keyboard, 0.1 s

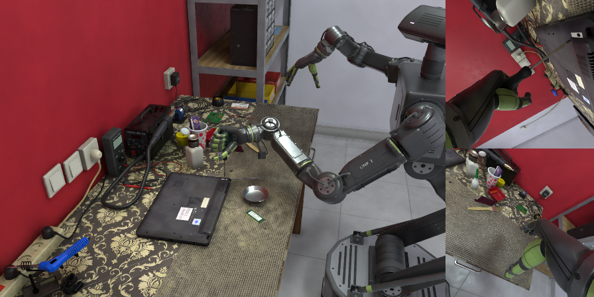R 311 661 1586, 0 100 0, -96 0 29, 96, tips 15 -12 123, 21 106 124, 4 106 125, -13 107 122, -28 104 102. L -51 714 1150, -55 6 -83, 83 -4 -55, 0, tips 34 -44 120, 20 -42 64, 5 -41 64, -10 -37 60, -23 -37 55. Camera 880, -1 52 86, 100 2 0

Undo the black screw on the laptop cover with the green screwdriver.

L> a8 w12 e11 l1
